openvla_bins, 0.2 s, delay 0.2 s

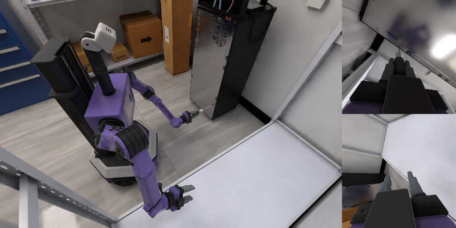R 96 388 807, 80 4 60, -16 98 14, 47. L 219 -10 1410, 86 -39 32, -24 -87 -44, 29. Base. Camera 1312, -3 -65 -76

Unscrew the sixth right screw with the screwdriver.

128 128 128 128 128 128 127 127 128 129 195 97 152 53 128 128 128
